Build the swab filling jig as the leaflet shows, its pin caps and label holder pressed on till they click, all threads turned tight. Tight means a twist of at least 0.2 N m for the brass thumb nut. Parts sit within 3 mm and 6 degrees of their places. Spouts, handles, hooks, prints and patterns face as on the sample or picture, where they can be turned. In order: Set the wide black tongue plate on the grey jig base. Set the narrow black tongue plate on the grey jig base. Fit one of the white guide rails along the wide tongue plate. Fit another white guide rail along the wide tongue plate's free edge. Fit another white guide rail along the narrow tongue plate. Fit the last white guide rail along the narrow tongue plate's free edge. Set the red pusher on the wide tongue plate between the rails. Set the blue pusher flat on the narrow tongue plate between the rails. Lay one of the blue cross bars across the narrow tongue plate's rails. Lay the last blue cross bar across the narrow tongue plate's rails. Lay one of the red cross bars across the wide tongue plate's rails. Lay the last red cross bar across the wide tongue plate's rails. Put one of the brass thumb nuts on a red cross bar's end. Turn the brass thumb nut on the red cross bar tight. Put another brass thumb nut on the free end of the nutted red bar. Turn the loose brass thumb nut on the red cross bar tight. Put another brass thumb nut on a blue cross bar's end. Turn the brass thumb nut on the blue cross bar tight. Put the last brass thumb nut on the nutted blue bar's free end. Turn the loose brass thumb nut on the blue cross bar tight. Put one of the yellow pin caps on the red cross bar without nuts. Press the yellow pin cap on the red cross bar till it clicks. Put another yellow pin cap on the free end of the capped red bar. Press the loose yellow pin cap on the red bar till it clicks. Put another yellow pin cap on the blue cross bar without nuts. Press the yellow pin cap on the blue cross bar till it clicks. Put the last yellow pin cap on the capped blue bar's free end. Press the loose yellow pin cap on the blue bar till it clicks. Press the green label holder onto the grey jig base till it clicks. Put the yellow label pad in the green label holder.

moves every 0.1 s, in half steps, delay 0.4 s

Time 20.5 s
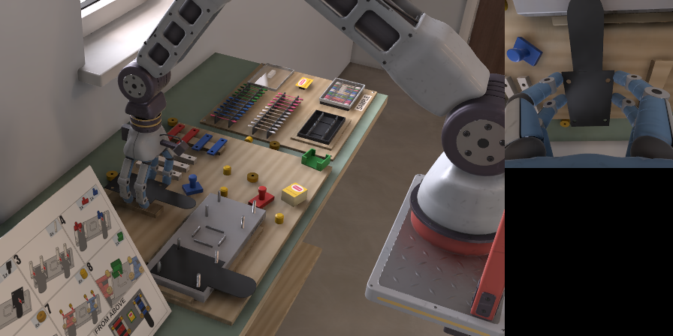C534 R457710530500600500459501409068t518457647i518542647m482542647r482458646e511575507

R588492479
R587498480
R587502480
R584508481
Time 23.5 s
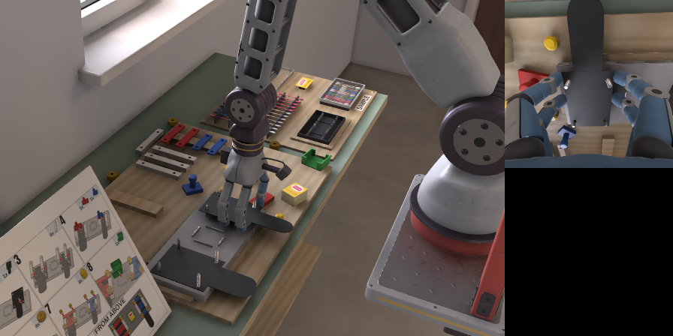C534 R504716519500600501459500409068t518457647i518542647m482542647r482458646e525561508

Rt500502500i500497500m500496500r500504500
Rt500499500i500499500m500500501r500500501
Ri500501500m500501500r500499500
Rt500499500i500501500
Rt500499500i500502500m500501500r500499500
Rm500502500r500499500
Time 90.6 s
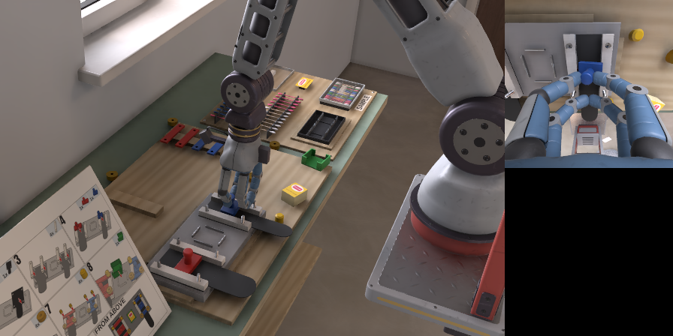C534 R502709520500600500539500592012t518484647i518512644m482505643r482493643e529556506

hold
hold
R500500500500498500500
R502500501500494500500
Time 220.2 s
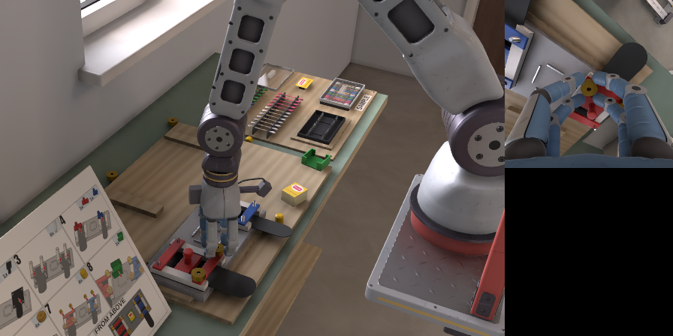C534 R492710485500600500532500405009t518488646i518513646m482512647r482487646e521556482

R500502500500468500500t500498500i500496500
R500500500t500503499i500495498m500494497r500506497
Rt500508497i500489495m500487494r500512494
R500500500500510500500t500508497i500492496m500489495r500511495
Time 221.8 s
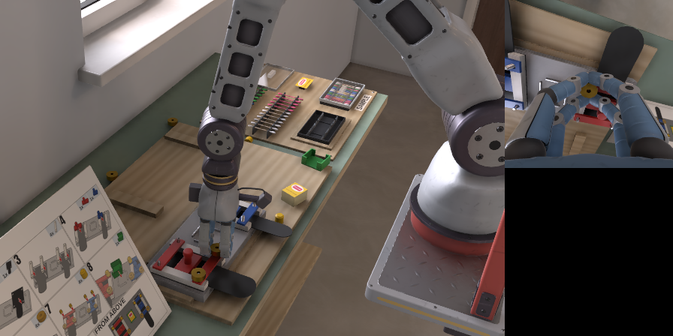C534 R492711485500600500477501403000t518494646i518505646m482505647r482495646e520557481

R500500500500618500500
R500498500500616500500
R500498500500616500500
R500500500500618500500
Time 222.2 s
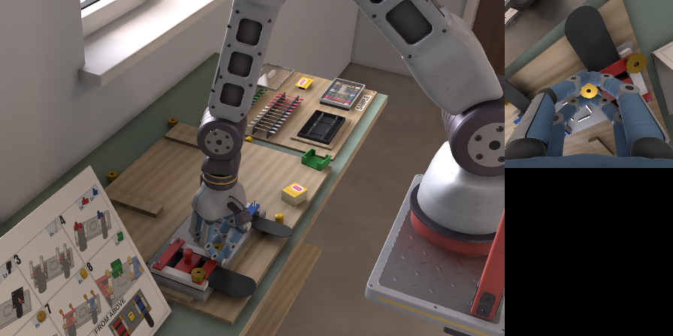C534 R492711485500600500413500452000t518494646i518505646m482505647r482495646e520557482

R501500498500618500500
R500500500500618500500
R500500500500618500500
R500500500500618500500
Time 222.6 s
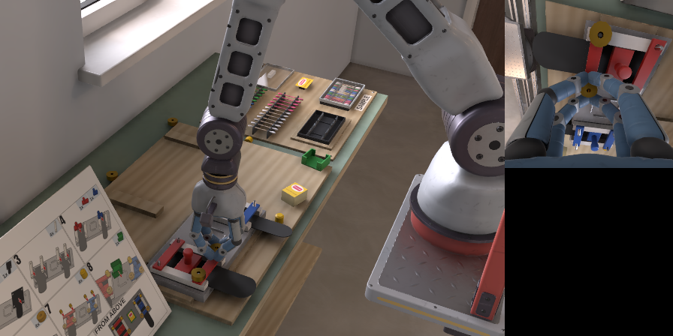C534 R492711485500600500405500532000t518494646i518505646m482505647r482495646e520557482

R500498500500618500500
R500500500500616500500
R500500500500616500500
R500500500500618500500
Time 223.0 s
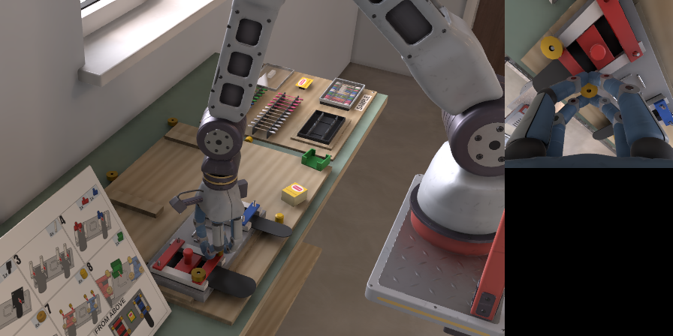C534 R492711485500600500460500592000t518495646i518505646m482505647r482495646e520557482

R500498500500618500500
R501500498500618500500t500509496i500487494m500486493r500514493
R501500498500618500500t500502499i500496499m500496498r500504498
R500500500500610500500t500497501i500503501m500503500r500497501
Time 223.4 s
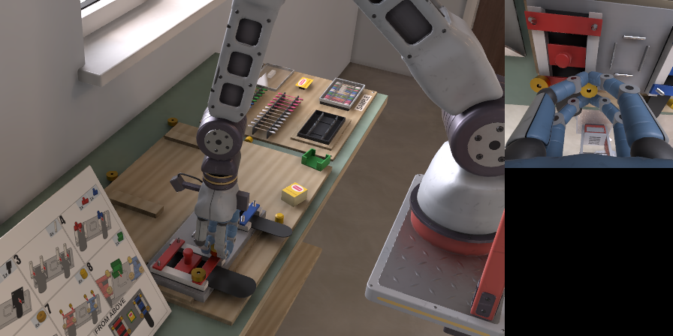C534 R492711485500600500541500591000t518494646i518505646m482505647r482495646e520557482

R500498500500570500500t500494500i500506500m500506499r500494500
R500500500500528500500t500494500i500508500m500506500r500493500
Ri500507500m500505500r500493500
Rr500496500
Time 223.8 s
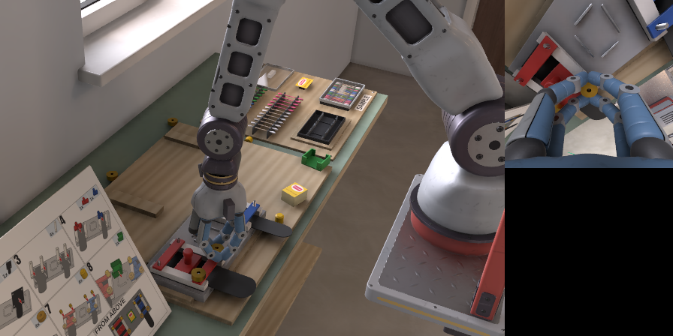C534 R492711485500600500595500531000t519493646i518506646m482507647r482494646e520557482

R500500500500492500500
R500498500500450500500
R500494500500406500500
R500492500500380500500i500499500
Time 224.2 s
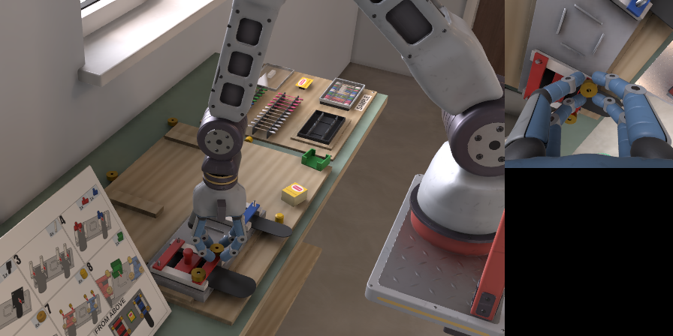C534 R492711485500600500599500510010t518487647i518513646m482513647r482487646e520557482

R500494500502374501500
R500498500502374501500
R500500500500374500500
R500500500500374500500
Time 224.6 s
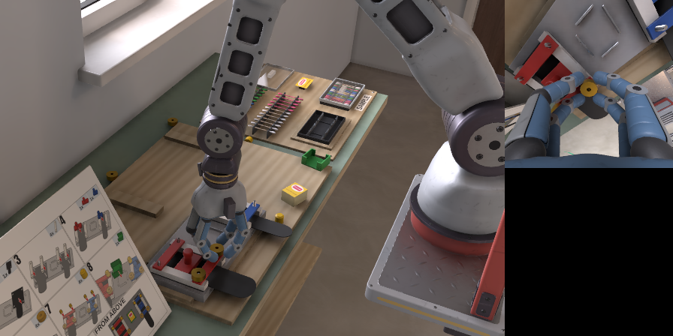C534 R492710485500600500586500551011t518487647i518514646m482513647r482486646e520557482

R500500500500374500500
R500500500500376500500
R500500500500376500500
R500500500500374500500
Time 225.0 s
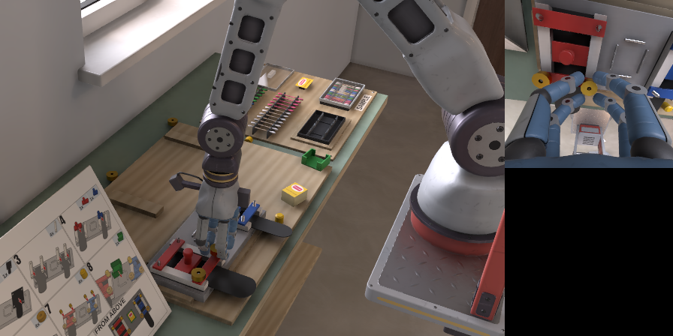C534 R492710485500600500513500599010t518487647i518513646m482514647r482486646e521556481

R500500500500374500500
R500500500500374500500
R500500500500374500500
R500500500502374501500
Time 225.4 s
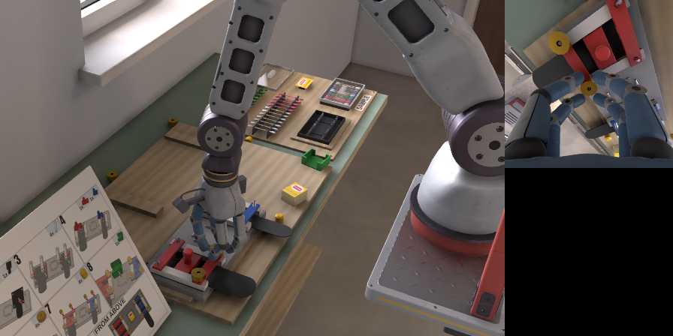C534 R492709485500600500432500573010t518487647i518513646m482514647r482486646e521556482

R500500500502374501500
R500500500500374500500
R500500500501374498500
R500500500501374498500
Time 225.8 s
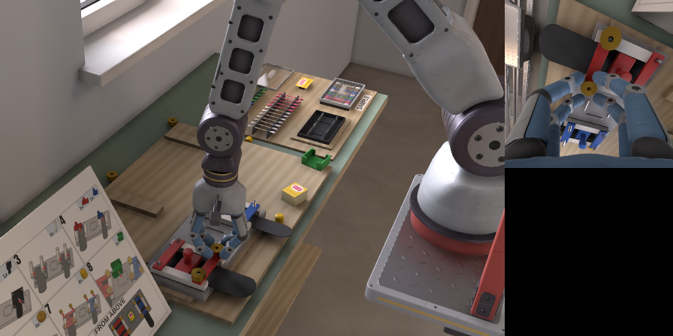C534 R492710485500600500400500492010t518487647i518513646m482514647r482486646e521556482

R500500500500374500500
R500500500500374500500
R500500500500374500500t500502500i500499500m500498500r500501500
R500502500500374500500t500505500i500496500m500495500r500504500
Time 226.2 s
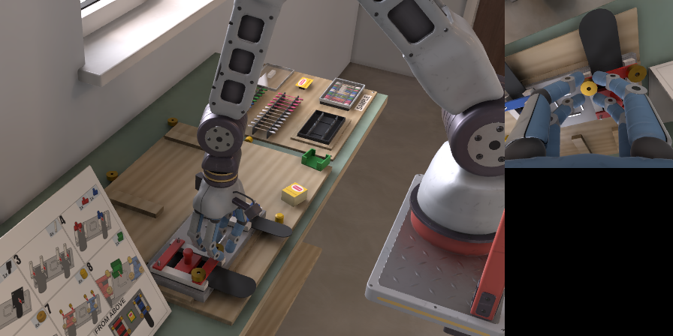C534 R492710485500600500444500417010t518487647i518513646m482514647r482486646e521556482

R500506500500376500500t500505500m500495500
R500506500500374500500t500505500i500496500m500495500r500505500
R500506500500382500500t500505500i500496500m500495500r500505500
R500502500500424500500t500504500i500496500m500495500r500505500
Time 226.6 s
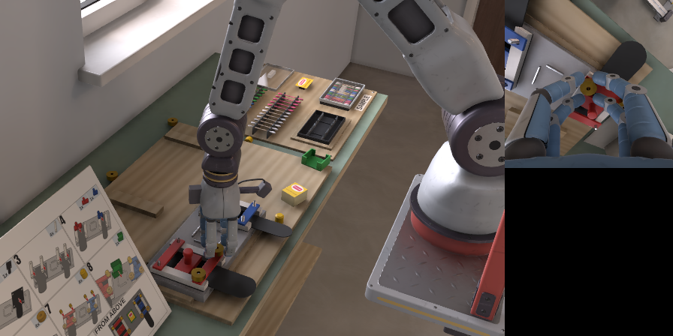C534 R492710485500600500529500404009t518488647i518513646m482513647r482487646e521556481

R500502500502470501500t500501500i500495500r500505500
R500500500t500506498i500492497m500492497r500507497
R500500500500500500500t500510496i500488494m500487494r500512494
Rt500508496i500490495m500489494r500510495
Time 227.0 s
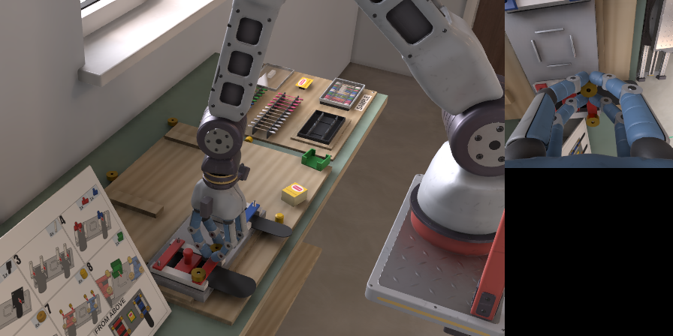C534 R492711485500600500591500458000t519494647i518508647m482507647r482492647e520557482

Rt500507497i500491496m500490495r500509496
R500500500500508500500t500509495i500488494m500487493r500512494
R500500500500546500500t500511495i500486493m500485493r500514493
R500500500500588500500
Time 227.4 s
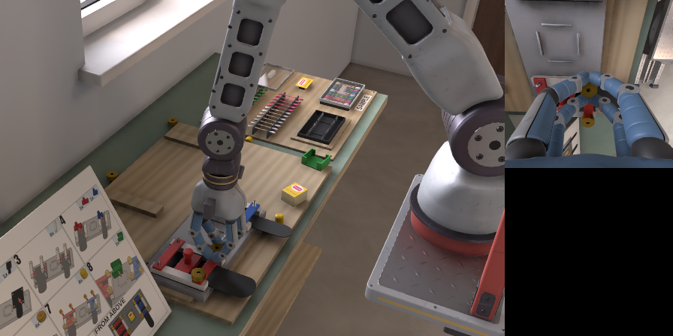C534 R492711485500600500593500463000t519495647i518507647m482505647r482494646e520557481

R500500500500610500500
R500500500500616500500i500485493m500484492r500515493
R500500500500616500500t499513494i500483492m500482491r500517492
R500500500500616500500t499514493i500481490m500480489r500518490
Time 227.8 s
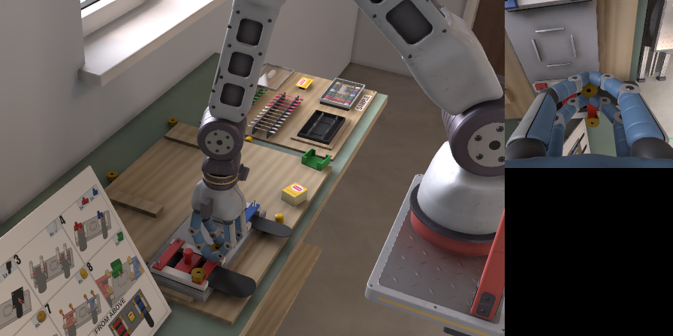C534 R492711485500600500583500445000t519495647i518506646m482505647r482494646e520557482

R500500500500616500500i500480490m500479489r500519490
R500500500499618502500
R500500500499618502500
R500498500500616500500
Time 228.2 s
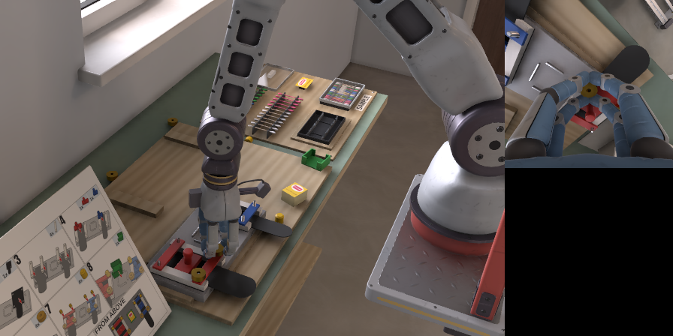C534 R492711485500600500517500401000t519496647i518506646m482505647r482495646e520557482

R500500500500616500500i500481490
R500500500500616500500
R500500500500616500500
R500498500500616500500
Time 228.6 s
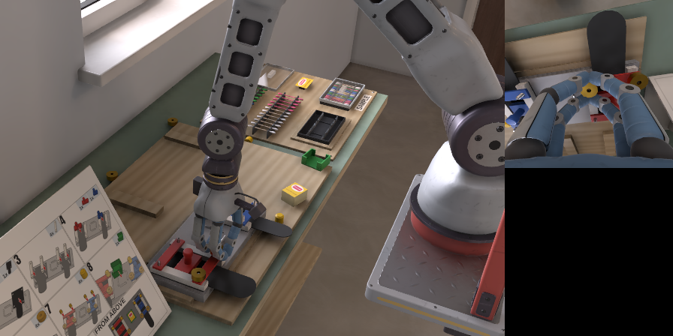C534 R492711485500600500438500421000t518496647i518506646m482505647r482495646e520557482

R500500500499618502500
R500500500499618502500
R500500500500616500500
R500498500500616500500
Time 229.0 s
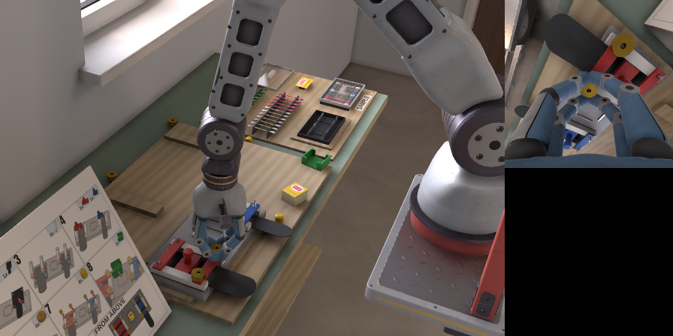C534 R492711485500600500400500491000t518496647i518506646m482505647r482495646e520557481

R500500500500616500500
R500500500500616500500
R500500500500616500500
R500498500499616502500
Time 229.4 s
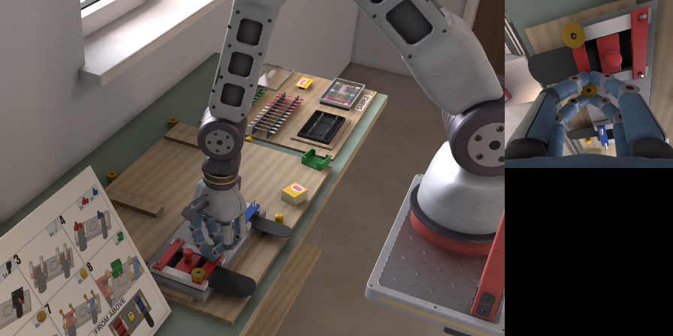C534 R492711485500600500426500568000t518496647i518506646m482505647r482495646e520557482

R500500500499616502500
R500500500500618500500
R500500500500618500500
R500498500500616500500t500514493m500480489r500518490
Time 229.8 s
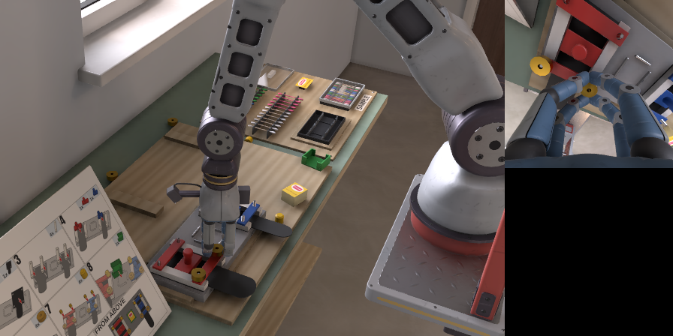C534 R492711485500600500500500600000t518496647i518506646m482505647r482495646e520557481

R500498500500616500500t500509495i500487493m500486493r500512494
R500500500500608500500t500499498i500498498m500498497r500501498
R500500500500570500500t500492500i500506500m500507500r500493500
R500500500500530500500t500492500i500507501m500507500r500492501
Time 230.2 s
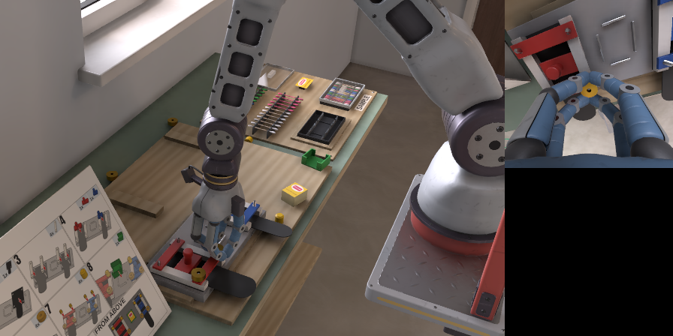C534 R492711485500600500574500568000t518496647i518506646m482505647r482495646e520557482

Ri500507501
hold
R501498498500490500500
R500496500500450500500m500501500
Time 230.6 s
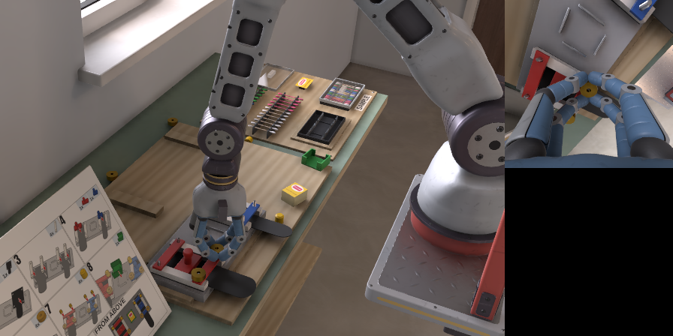C534 R492711485500600500599500513002t519491646i518508646m482509646r482492646e520557482

R500496500500404500500
R500496500500380500500
R500494500500374500500
R500496500500374500500
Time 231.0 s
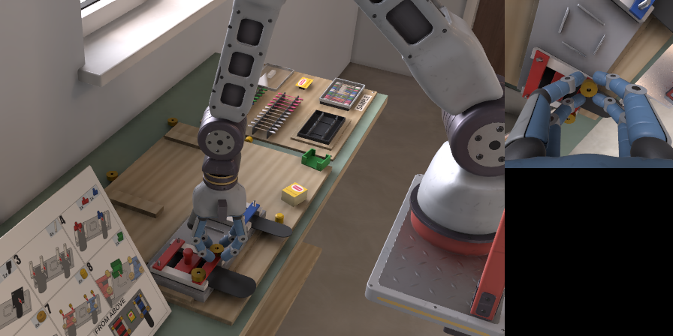C534 R492711485500600500598500517011t519486647i518514647m482513647r482487647e520557481

R502498501500374500500
R500500500500374500500
R500500500500374500500
R500502500500374500500
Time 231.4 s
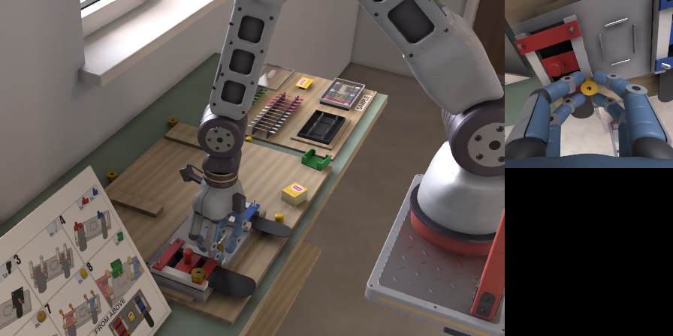C534 R492709485500600500553500585011t519486647i518514647m482513647r482487647e521556481

R500500500500374500500
R500500500500374500500
R500500500500372500500
R500500500500372500500
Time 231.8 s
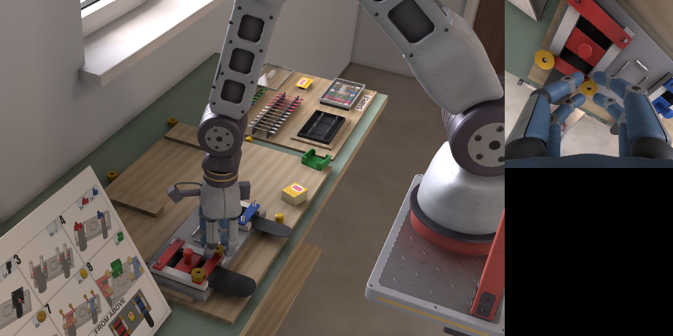C534 R492709485500600500467500594011t519486647i518514647m482514647r482487647e521556482

R500500500502374501500
R500500500502374501500
R500500500500374500500
R500500500500374500500
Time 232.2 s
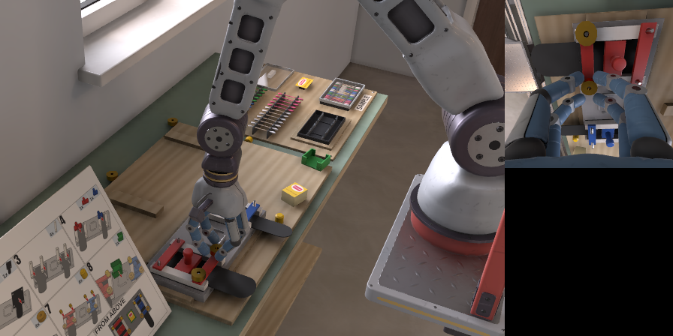C534 R492710485500600500406500533011t519486647i518514647m482514647r482487647e521556482

R500500500500374500500
R500500500501374498500
R500500500501374498500
R500500500500374500500
